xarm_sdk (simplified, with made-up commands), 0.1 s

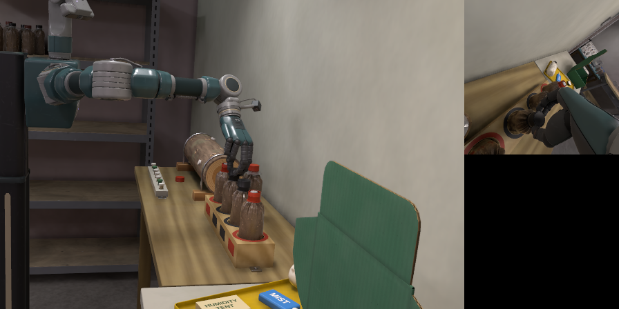R 546 -480 178, -14 2 -99, 31 -95 -6, 27, tips 15 25 124, 24 68 125, 6 66 125, -10 43 56, -22 42 51. Base. Camera 201 -1799 489, 24 95 -20, 97 -23 7
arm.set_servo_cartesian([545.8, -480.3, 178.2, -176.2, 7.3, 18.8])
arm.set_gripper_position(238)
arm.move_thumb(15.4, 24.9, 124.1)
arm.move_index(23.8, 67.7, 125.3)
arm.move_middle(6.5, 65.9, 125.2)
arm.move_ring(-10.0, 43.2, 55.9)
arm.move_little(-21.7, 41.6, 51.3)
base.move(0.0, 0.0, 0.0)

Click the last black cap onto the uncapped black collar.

arm.set_servo_cartesian([545.2, -480.7, 171.8, -176.3, 7.2, 18.8])
arm.set_gripper_position(99)
arm.move_thumb(18.9, 52.9, 114.6)
arm.move_index(21.8, 52.7, 120.8)
arm.move_middle(5.5, 52.4, 119.7)
arm.move_ring(-10.3, 42.6, 56.1)
arm.move_little(-21.0, 40.8, 52.0)
base.move(0.0, -0.2, 0.0)
